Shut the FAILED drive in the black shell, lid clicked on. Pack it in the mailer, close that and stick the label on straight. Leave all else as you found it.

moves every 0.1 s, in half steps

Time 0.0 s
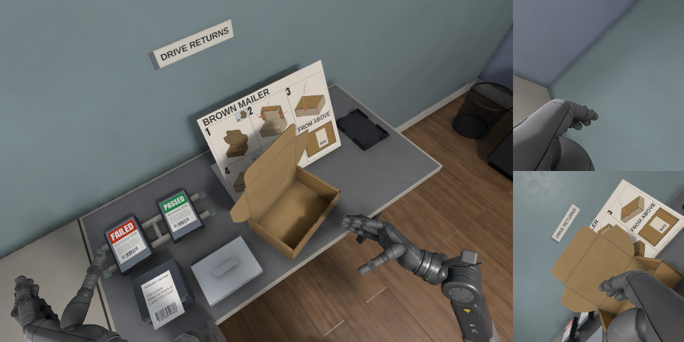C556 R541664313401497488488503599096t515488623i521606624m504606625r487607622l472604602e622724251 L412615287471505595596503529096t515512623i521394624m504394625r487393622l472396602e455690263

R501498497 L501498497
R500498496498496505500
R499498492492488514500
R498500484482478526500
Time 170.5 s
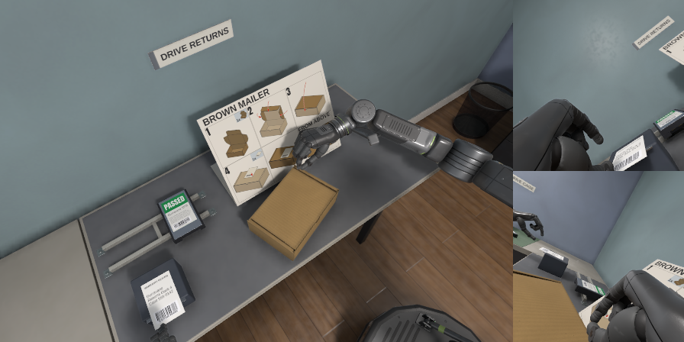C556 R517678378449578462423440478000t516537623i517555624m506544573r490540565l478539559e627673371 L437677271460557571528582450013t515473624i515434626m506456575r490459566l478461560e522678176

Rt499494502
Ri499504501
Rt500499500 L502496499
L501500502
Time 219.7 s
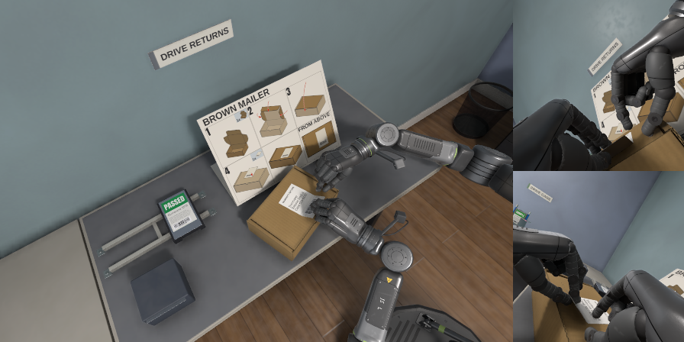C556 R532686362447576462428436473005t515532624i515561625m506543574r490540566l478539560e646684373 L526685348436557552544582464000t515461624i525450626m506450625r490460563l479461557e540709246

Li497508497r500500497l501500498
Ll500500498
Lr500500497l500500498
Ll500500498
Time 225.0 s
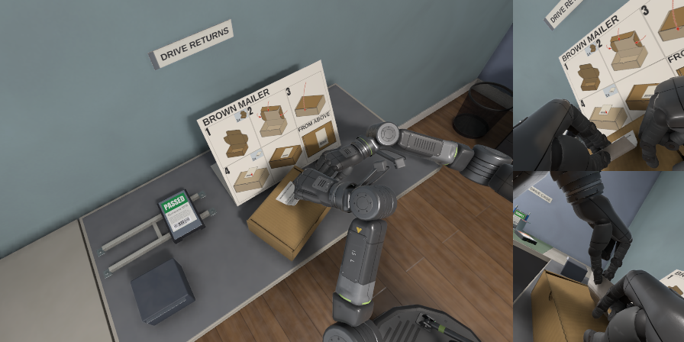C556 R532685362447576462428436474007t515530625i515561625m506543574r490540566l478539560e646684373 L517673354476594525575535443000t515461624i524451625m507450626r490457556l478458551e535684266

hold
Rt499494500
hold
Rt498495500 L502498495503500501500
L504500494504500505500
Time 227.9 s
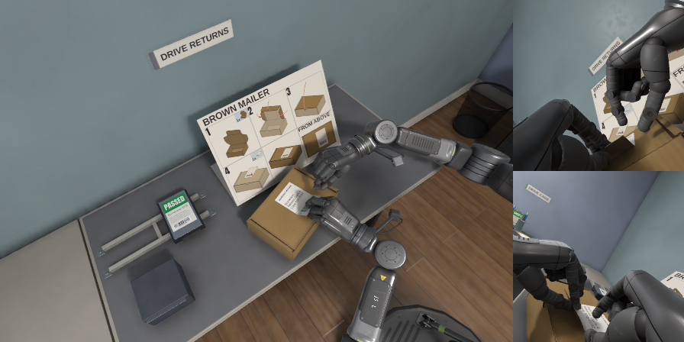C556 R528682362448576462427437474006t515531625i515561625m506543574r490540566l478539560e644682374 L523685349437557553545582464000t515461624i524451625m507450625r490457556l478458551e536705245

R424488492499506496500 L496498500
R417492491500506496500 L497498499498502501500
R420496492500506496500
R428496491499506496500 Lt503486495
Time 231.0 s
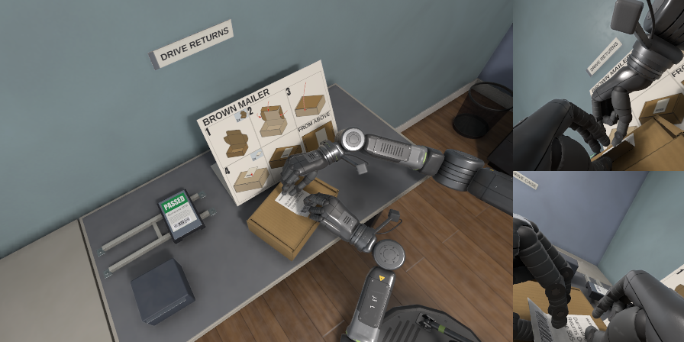C556 R508685360449577463424439479003t516534624i515561625m506543574r490540566l478539560e623679367 L522684349437557553544582463016t515470624i524439626m507440625r490458557l478460553e535705245

Rt499495501 L499498498t501510500r500501504l501501505
Rt498495501 Lt500508500r500501507l500500504
Lt500507501r500501505l500500502
Rt498495501 L503498497r500501504l500500502
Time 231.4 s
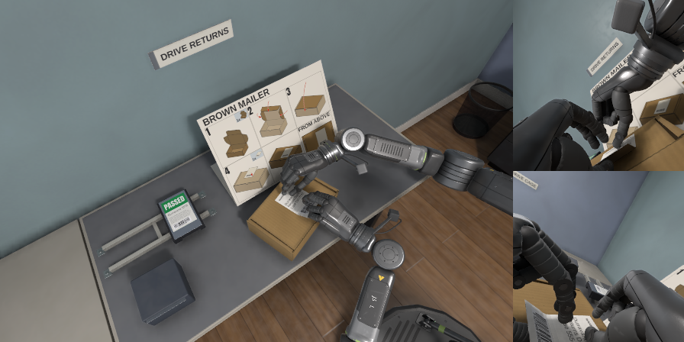C556 R508685360449577463424439479004t516533624i515561625m506543574r490540566l478539560e623679367 L522684349437557553544582463022t516473623i524437626m507437625r490460565l478461557e535705245

Lt500507502r500500502
Rt498494501 Ll500500502
hold
Rt498494502 Ll501500501
Lt499506501
hold
Rt498494501
Lt499505501
Rt497493501
L503500497
L505498496
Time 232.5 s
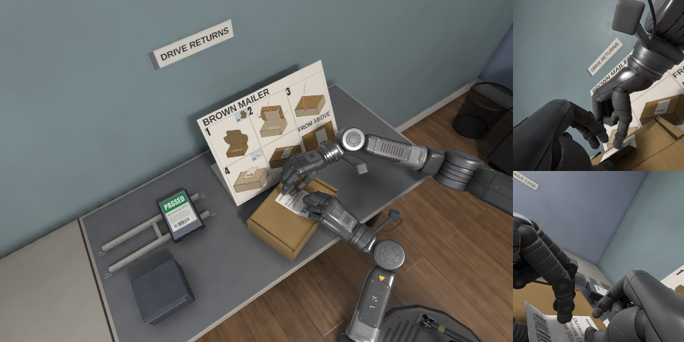C556 R508685360448577463424439479004t515533625i515561625m506543574r490540566l478539560e623679367 L522684349437557553544582463022t515473624i524437626m507437625r490460566l479461559e535705245

Rt497492501 L508496493
L513494489t499505501
L518492478
L520490469499502498500
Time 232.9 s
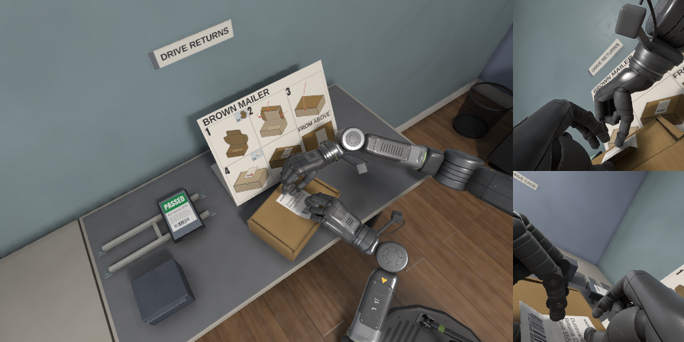C556 R508685361448577463424439479005t516532625i515561625m506543574r490540566l478539560e623679368 L524683347437557553544582463023t515475625i524437626m507437625r490460566l479461559e535705245

L502486459499510498500e476494460
L462482450497518497500t499502500e449478427
L422482442494524496500t500497500e433464395
L404488438493530494500t500494499e432452376
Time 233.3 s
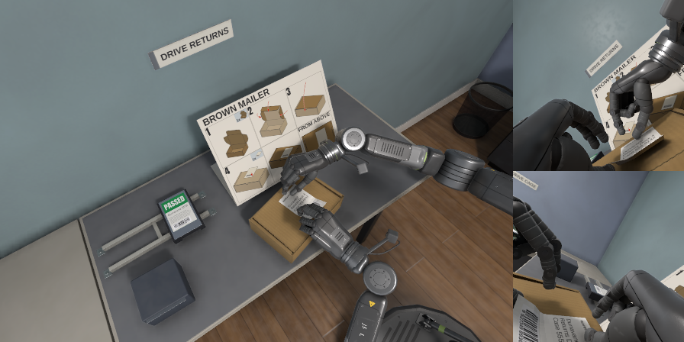C556 R508685360448577463424439479006t515532625i515561625m506543574r490540566l478539560e623678367 L515681337446560559541580455024t515476625i524437626m507437625r490460566l479461559e527702232

L408496443493530494500t501493499e443446376
L422504452495526493500
L449514466496516495500
Rt497494500 L474522482499508498500t500499500
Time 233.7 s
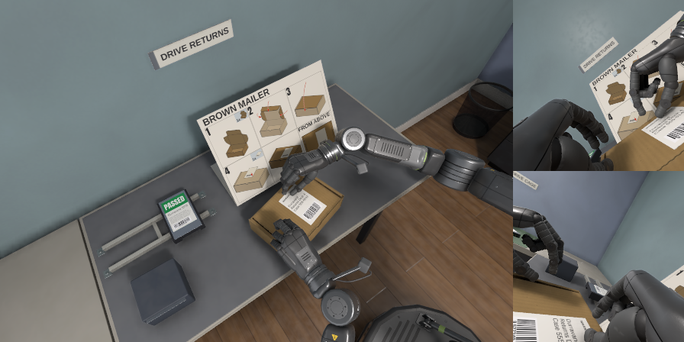C556 R508685360449577463424439479006t515531625i515561625m506543574r490540566l478539560e623678367 L502683329458564564536577447019t515470624i524437626m507437625r490460566l479461559e519693211

L494524496
L500518500
Rt497495501 L503512501
hold
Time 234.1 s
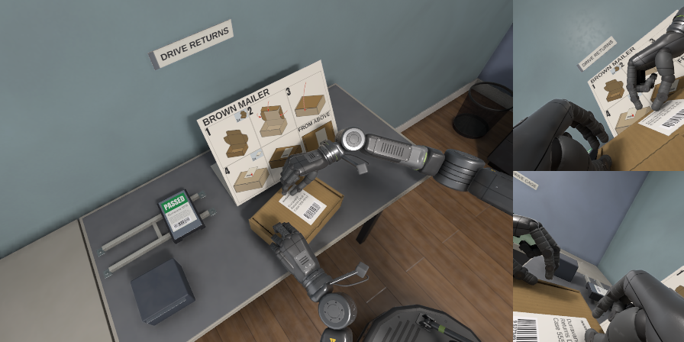C556 R508685360449577463424439479006t514531624i515561625m506543574r490540566l478539560e623678367 L502685329458564565535577447014t515466623i524437626m507437625r490460566l479461559e520695209

Lt499505501
L499504503t500507501
hold
R500504500500502500500t498496502 Lt500508502
R501504504 L501506502t500509502
R505506507500504500500 L501508502t500510502
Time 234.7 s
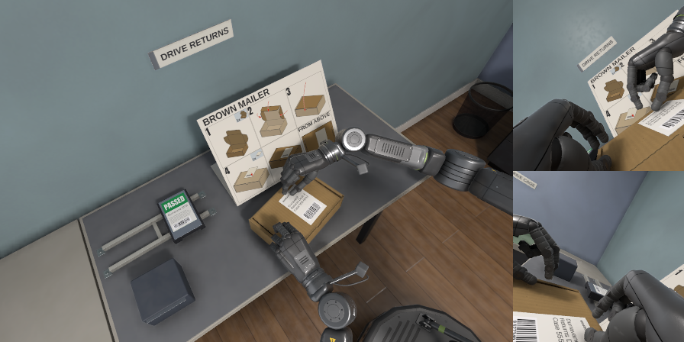C556 R508685361448577464423439479004t515533625i515561625m506543574r490540566l478539560e623678368 L501685329458563565535577447015t515466623i524437626m507437625r490460566l479461559e520695209

R510506515500508500500
R518504519500512500500 Lt499511503
R525504510500510500500 L501508502t499512503
R531504492500506500500t498492501 Lt499513503
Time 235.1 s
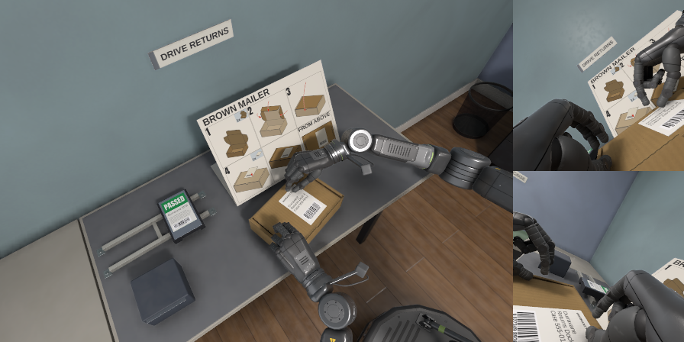C556 R511685363446577467422439485002t514535624i515561625m506543574r490540566l478539560e628680369 L501685329458563565535577447015t515466624i524437626m507437625r490460566l479461559e520695209

R535504478 Lt499514502
R536504470t500491501 Lt499515502
R538504464t500490501
R537506462499500498500t501490501 Lt499516503
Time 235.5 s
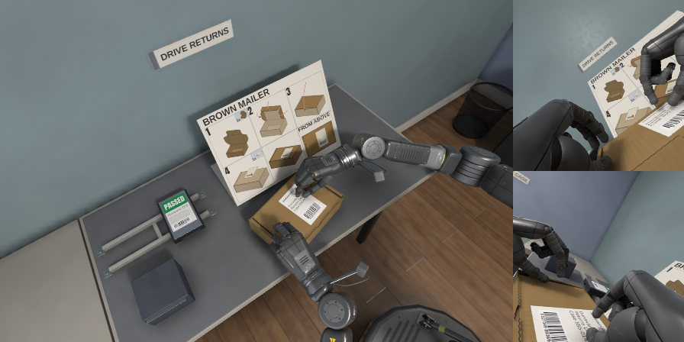C556 R518685357445577468422439485004t513533624i515561625m506543574r490540566l478539560e636681372 L501685329458563565535577447015t515467624i524437626m507437625r490460566l479461559e520695209

R537506462e542496514 L501510502497500499500
R537506462 Lt499517503
R537506462t502490502 Lt500517502
R533506464 Lt500518502
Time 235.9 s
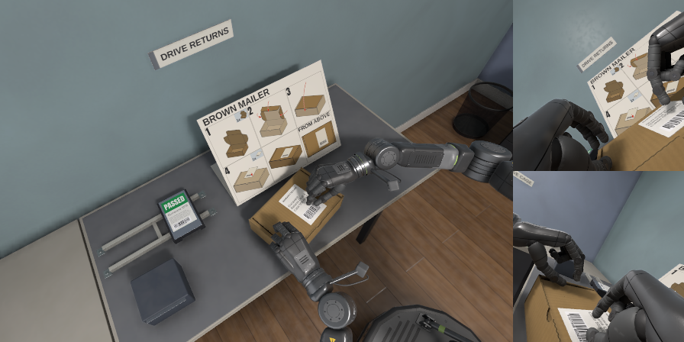C556 R524686351445577468422439486004t513533623i515561625m506543574r490540566l478539560e644680374 L502685329459564565535577447016t515467624i524437626m507437625r490460566l479461559e520694209

R516506464
R499506464t502490502 Lt500519502
R484504463t502490503 Lt500519502
R478504464 L500512500t500520502
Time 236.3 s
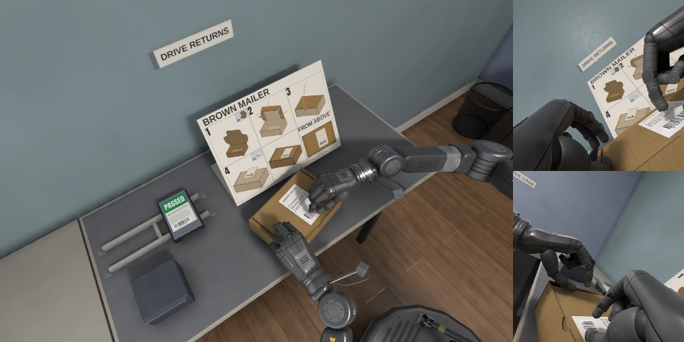C556 R524685345445577468422439486006t514531624i515561625m506543574r490540566l478539560e645680375 L502685329458563565535577447016t515468624i524437626m507437625r490460566l479461559e520694209

R479506472t502491502
R484508480 Lt501520502
R491508488t502493501 Lt501521502
hold
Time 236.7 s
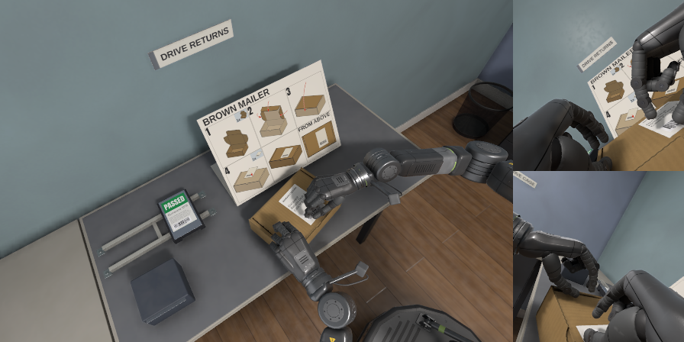C556 R522685342445577468422439485006t516531625i515561625m506543574r490540566l478539560e641680374 L501685329458563565535577447017t515468624i524437626m507437625r490460566l479461559e520694209

R500508494500500500500
Lt500522502
hold
Rt501494502
R497508497
R494508500t500494501 Lt500523503
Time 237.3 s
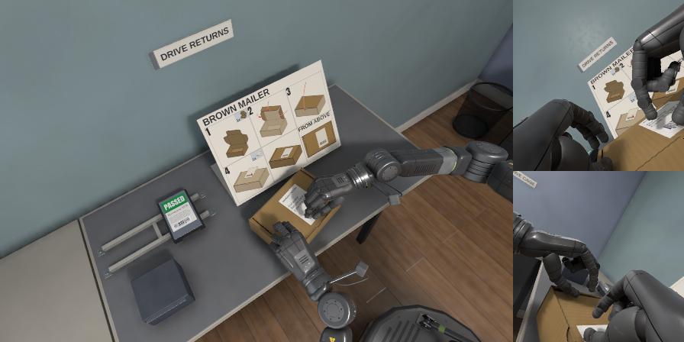C556 R522685342445577468422439485006t516531625i515561625m506543574r490540566l478539560e641680374 L501685329458563565535577447017t515469624i524437626m507437625r490460566l479461559e520694209

R486506508
R476506515t498493501
R471504524 Lt500523502
R466504530t496493501
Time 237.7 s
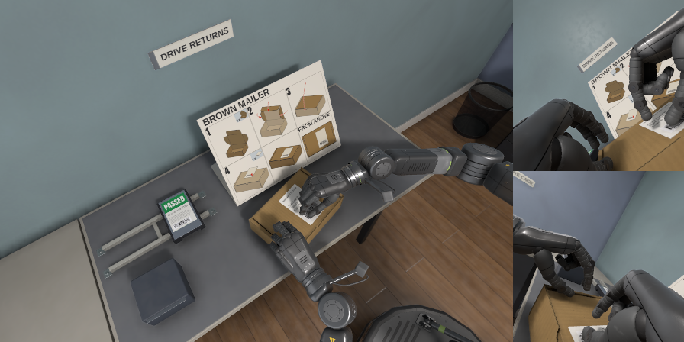C556 R518685345445577468422439485005t519532625i515561625m506543574r490540566l478539560e638680373 L501685329458563565535578447017t515469625i524437626m507437625r490460566l479461559e520694209

R466504530t495493501
R465504532t494493501
R465504532t493493501 Lt500524501
R465504532t493493501
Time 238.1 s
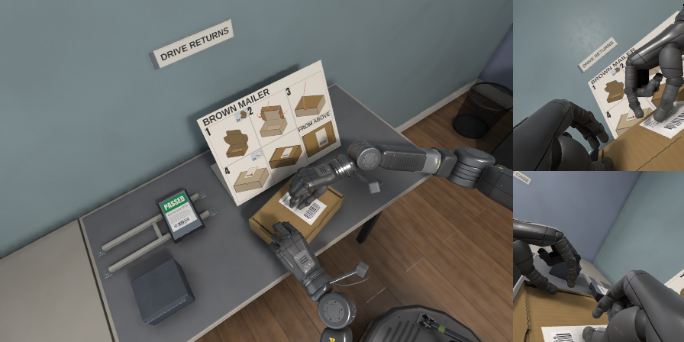C556 R512685350446577468422439485005t518532624i515561625m506543574r490540566l478539560e631680370 L501685329458563565535578447017t515469624i524437626m507437625r490460566l479461559e520694209

R467504532t493493501e465492487
R468504529
R475504524 Lt499523502
R483504517t495492501
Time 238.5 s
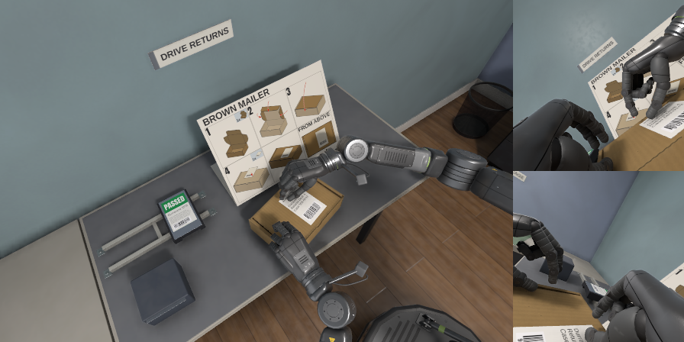C556 R505685357446577468422439485004t515533624i515561625m506543574r490540566l478539560e625679368 L501685329458563565535578447018t516469624i524437626m507437625r490460566l479461559e520694209

R489504511
R495504504
hold
hold
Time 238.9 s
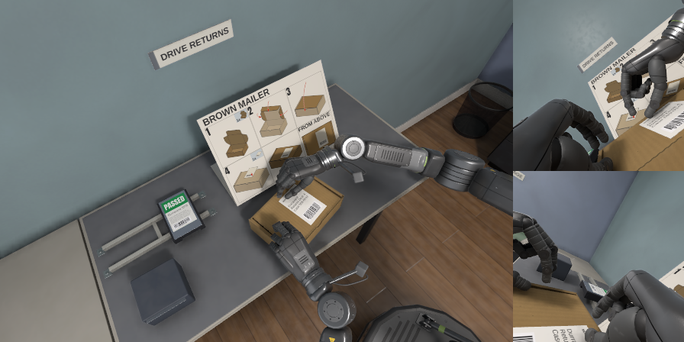C556 R504685358445577468422439485005t514532624i515561625m506543574r490540566l478539560e623678367 L501685329458563565535578447018t515469624i524437626m507437625r490460566l479461559e520694209

R501494502t496493501 L502508499
R503480503 L502500499t499520502
R515458507 L502486499t499520502
R536438510t501498500i500501500 L500472496t498522501i500496500m500496500
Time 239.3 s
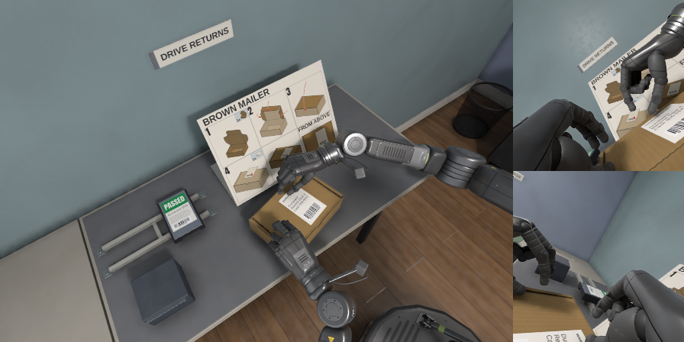C556 R506680359446578468422439485012t511525625i515561625m506543574r490540566l478539560e624677368 L501683329459564565535577447026t515478625i524436626m507436625r490460566l479461559e519693209

R565430518t504504499 L496458484t498520500i500495500m500495500
R587432527t504503499i500503500e572472539 L489448472500502500500t499513500e479458474
R600440533t502499499i499506500 L479442456501506502500t500499500i500493500m500493500
R603450534t501499500i499504500 L469442446500506500500t501491500i500493500m500493500
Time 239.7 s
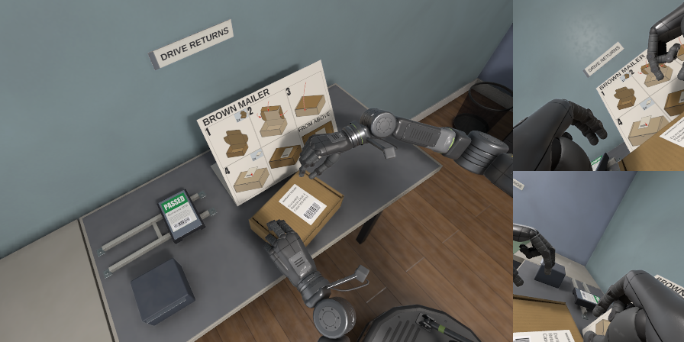C556 R523667365445577468422439485012t514527624i515565625m506543574r490540566l478539560e637671376 L498673323460564566534577446047t514491625i524429626m507429625r490460566l479461559e515686204

R607462539t501494500i500508500 L462442438500506500500t501495499i500489500m500489500
R607470541t501498500i500503500 L461442436500506500500i500491500m500491500
R605478542t500493500i500508500 L467448440500506500500t500507499i500488500m500488500
R600482539t500498500i500502500e584490507 L472454449500506500500t500500499i500498500m500498500
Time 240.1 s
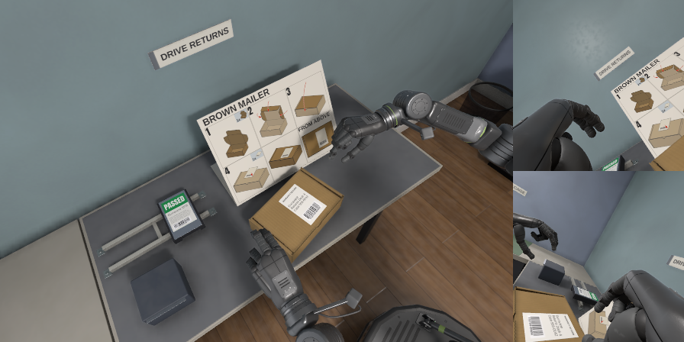C556 R544661373445577468422439486020t515522624i515572625m506543574r490540566l478539560e656671379 L490662311463564567532577445059t515490624i524416626m507416625r490460566l479461559e514674190

R578486531t500493500i500507500 L480466463t500504500i500496500m500496500
R553490521t500489500i500510500 L485478476500502500500t500508500i500492500m500492500
R524496508t500484500i500515500 L493490488500502500500t500514501i500486500m500486500
Rt500483500i500517500 Lt500512500i500488500m500488500
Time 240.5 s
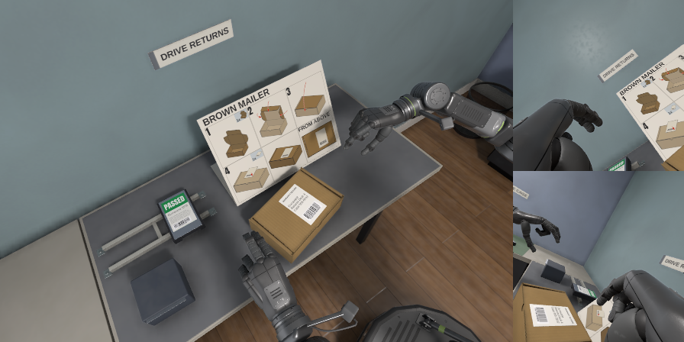C556 R553660376445577468422439485040t515509624i515585626m506543574r490540566l478539560e666669379 L488658307464564568531577444080t515501625i524405626m507406626r490460566l479461559e515669184

R500500500t500483500i500516500
Rt500489500
R502498499i500505500
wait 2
L503500501
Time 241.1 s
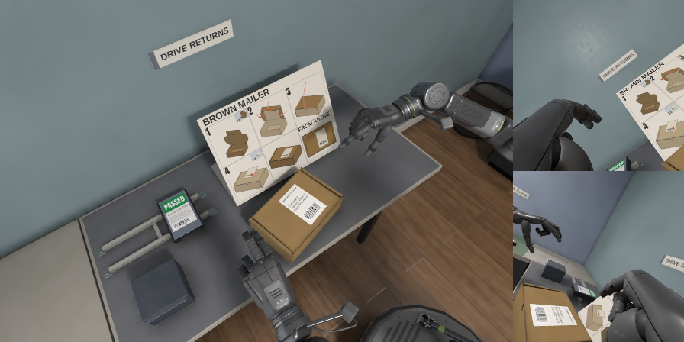C556 R553660376446577468422439485061t515495624i515599626m506543574r490540566l478539560e666669379 L488658307464564568531577444088t515504624i524401626m507402626r490460566l479461559e515669184

hold
hold
hold
hold
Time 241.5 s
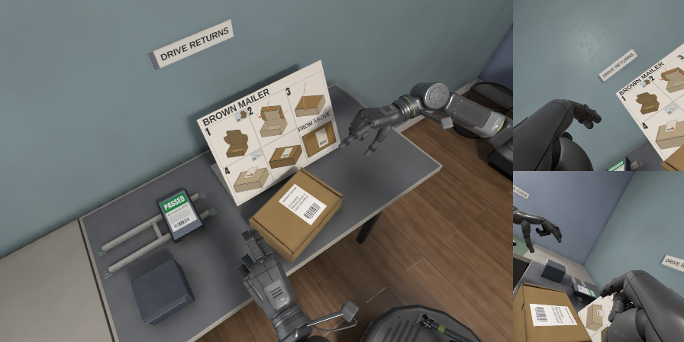C556 R553660377446578468422439485061t515495624i515599626m506543574r490540566l478539560e666669379 L488658307464564568531577444088t515504624i524401626m507402626r490460566l479461559e514669185

hold
hold
hold
hold
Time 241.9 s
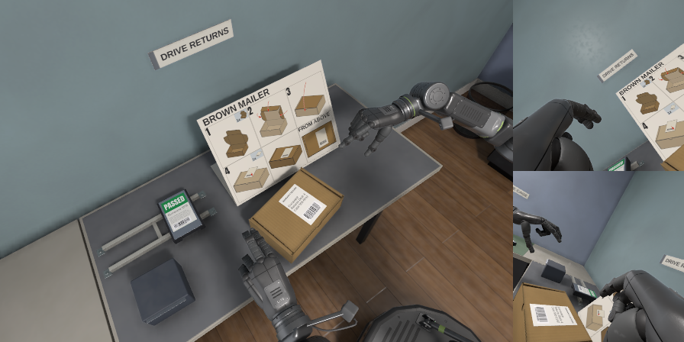C556 R553660376446577468422439485061t515495624i515599626m506543574r490540566l478539560e666669379 L488658307464564568531577444088t515504624i524401626m507402626r490460566l479461559e514669185

hold
hold
hold
hold
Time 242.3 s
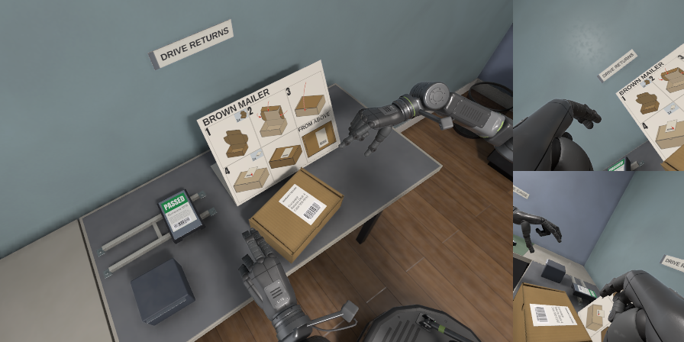C556 R553660376446577468422439485061t515495624i515599626m506543574r490540566l478539560e666669379 L488658307464564568531577444088t515504624i524401626m507402626r490460566l479461559e514669185

done
